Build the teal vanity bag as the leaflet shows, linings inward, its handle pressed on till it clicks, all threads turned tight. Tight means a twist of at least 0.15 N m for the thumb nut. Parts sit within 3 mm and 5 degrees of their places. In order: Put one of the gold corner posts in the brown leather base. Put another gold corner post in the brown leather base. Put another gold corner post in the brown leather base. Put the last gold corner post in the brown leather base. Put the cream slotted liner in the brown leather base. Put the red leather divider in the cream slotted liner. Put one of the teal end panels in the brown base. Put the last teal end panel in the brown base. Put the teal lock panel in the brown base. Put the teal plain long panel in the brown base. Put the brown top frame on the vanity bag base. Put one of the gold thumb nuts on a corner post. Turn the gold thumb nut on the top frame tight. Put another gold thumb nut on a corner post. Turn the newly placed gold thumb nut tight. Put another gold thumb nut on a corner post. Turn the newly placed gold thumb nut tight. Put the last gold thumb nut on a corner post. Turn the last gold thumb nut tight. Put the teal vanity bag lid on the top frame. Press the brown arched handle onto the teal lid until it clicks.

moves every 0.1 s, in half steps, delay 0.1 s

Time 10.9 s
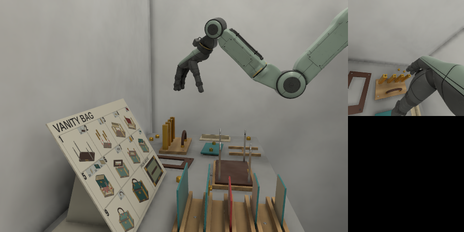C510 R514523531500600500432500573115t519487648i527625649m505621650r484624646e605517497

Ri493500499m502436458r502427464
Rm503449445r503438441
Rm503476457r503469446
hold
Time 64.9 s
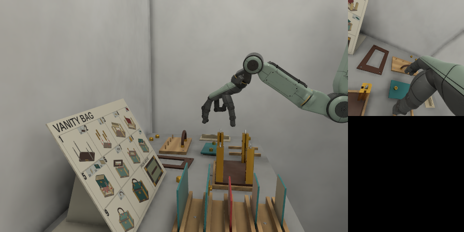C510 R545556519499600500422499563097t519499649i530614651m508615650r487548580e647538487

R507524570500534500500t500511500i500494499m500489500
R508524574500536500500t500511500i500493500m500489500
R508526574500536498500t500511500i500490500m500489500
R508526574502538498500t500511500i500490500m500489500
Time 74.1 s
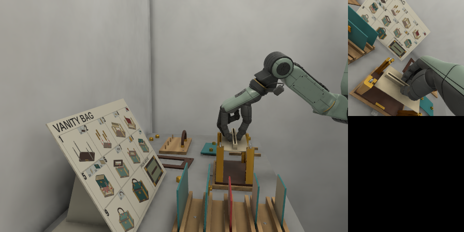C510 R549560466502599514402500519008t519543648i530570650m508570649r487552567e654539479

R502560500498500500500
R500560502496500501500
R501552504492500501500
R501544504486500503500
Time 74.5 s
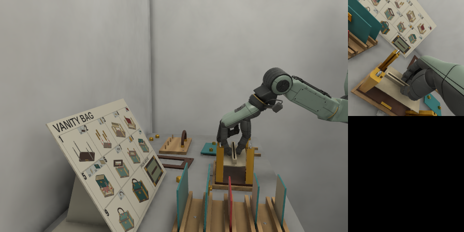C510 R549573466502599511402500519008t519543648i530570650m508570649r487552567e658540480

R501538504485500505500
R501532504485500505500
R501524504490500502500
R502518502496500501500
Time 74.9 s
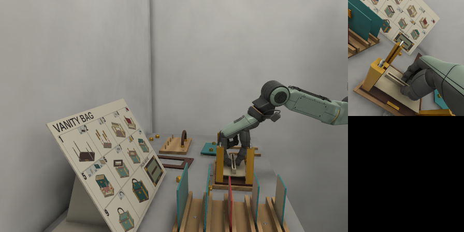C510 R549581467500600501402500519008t519543648i530570650m508570649r487552567e662540482

R500512500
hold
hold
Rt502513496i499492498m500495499
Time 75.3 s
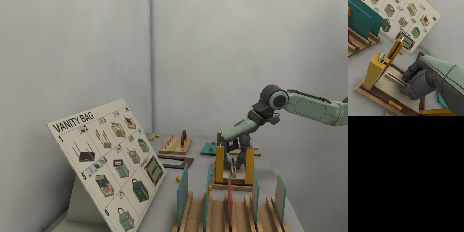C510 R549583467500600500402500519009t519542648i531570650m508571650r487552567e663540482

Rt501505499i500497500m500498500
Rt500499500i500501500m500500499
Rm500501500
Rt500500499i500501499
Rt500499500i500501500m500501500
Rt500497500i500503500m500503500
Rt500492500i500508500m500508499r500498504
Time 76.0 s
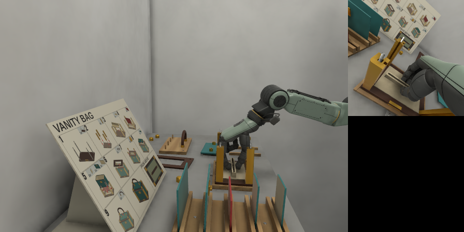C510 R549583467500600500402500519012t519541648i531572650m508573649r487552567e663540482

Rt500491500i500509500m500507500r500497507
Rt501491500i500505500m500503500r500497509
R500498500t501494501i500501500m500500501r500499507
R500488500r500500505
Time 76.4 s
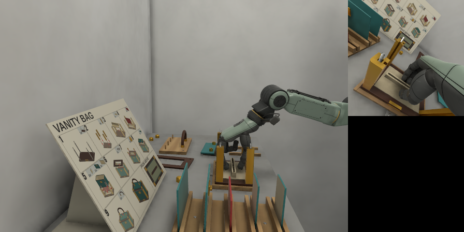C510 R549583467500600500402500519028t519532648i531580650m508579649r487549575e663540482

R500476500t500506500i500498500m500499500r500500503
R500458500t501515497i499495499m500496498r500500499
R500440500t500502500i500501500m500499500r500500501
R498430502t500497501i500501501m500501501
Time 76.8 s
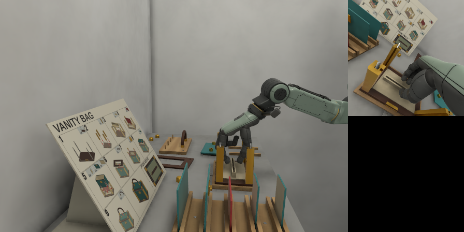C510 R549576467500600500402500519018t520539647i530576649m508576649r487549578e662540482

R495428507500502500500m500503501
R482432526500508500500
R470442544500514498500
R457450561500518498500i500500499
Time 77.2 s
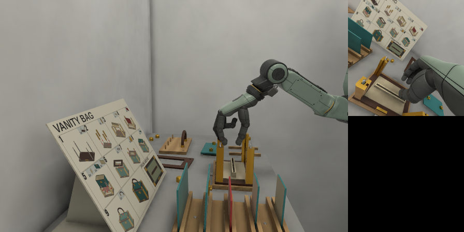C510 R546561471499600500403499523026t520533649i530579651m508579650r487549579e656540481

R448456571500520500500
R445462577502522500500
R446466579502524500500
R446470579502526500500
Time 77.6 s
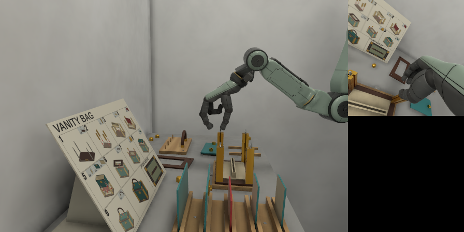C510 R535551487500600499408500538026t520533649i530578650m508579650r487549579e642537482

R446476579502526500500
R444482580502524502500
R442488582500524502500
R442498582500526502500
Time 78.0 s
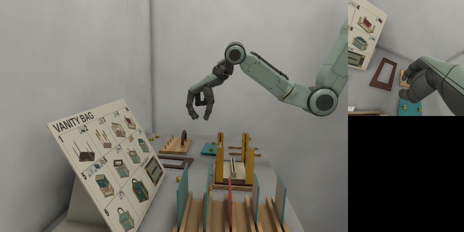C510 R523547505500600499417500555026t520533649i530578650m508579650r487549579e627532486

R443506584502526502500
R444512582502524502500
R444516580502524502500
R444522580502524502500
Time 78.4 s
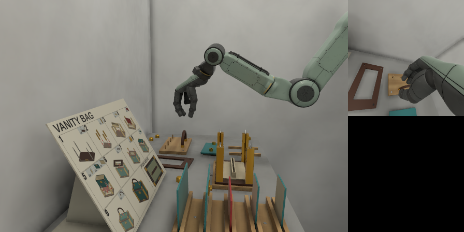C510 R508549526500600499431501572026t520533649i530579650m508579650r487549579e611522493

R449524573502522502500
R462520556502518502500
R474512535502512502500
R488506514
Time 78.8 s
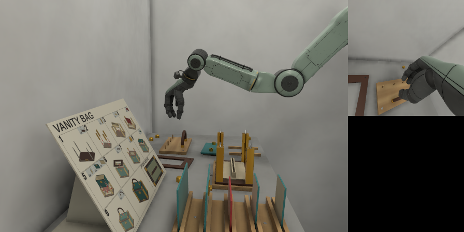C510 R500552538501600500441500581026t520533649i530579650m508579650r487549579e603516497

hold
R502502498500500502500
hold
B499500500
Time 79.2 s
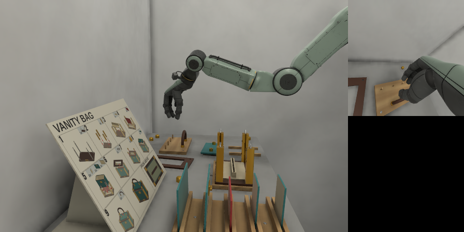C510 R499553539500600500442500581026t520533649i530579650m508579650r487549579e602515498

B497500505
B493500514
B488500526
R501498494 B484499538
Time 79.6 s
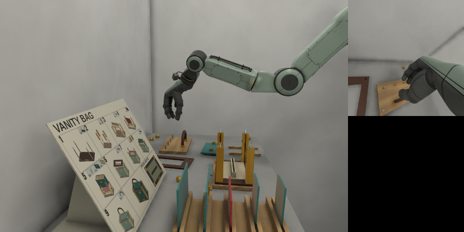C510 R499553535500600500441500580026t520533649i530579650m508579650r487549579e603515496

B480499548
B476498556
R500500500 B472498564
R500498498 B470497569
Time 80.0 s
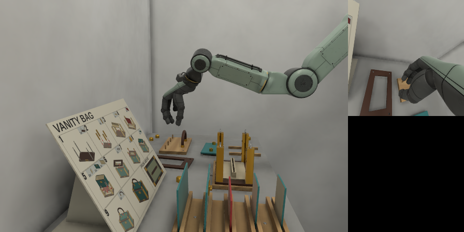C510 R499553499500600500429500571026t520533649i530579650m508579650r487549579e608515475

B469497572
B468497572
R502500500 B467497571
B468496569
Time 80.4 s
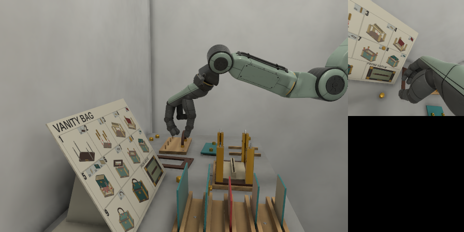C510 R505553458500600500418500557026t520533649i530579650m508579650r487549579e615515457

B470496565
B472497558
B475497550
B479497542
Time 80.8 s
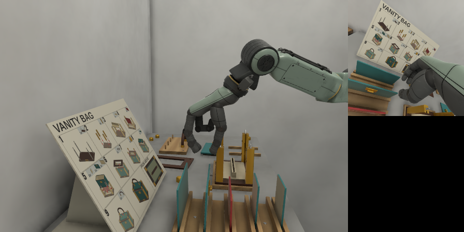C510 R522553412499600500408499539026t520533649i530579650m508579650r487549579e631515431

R499500504 B483498533
B487498522
R498502505 B492498514
R497502505
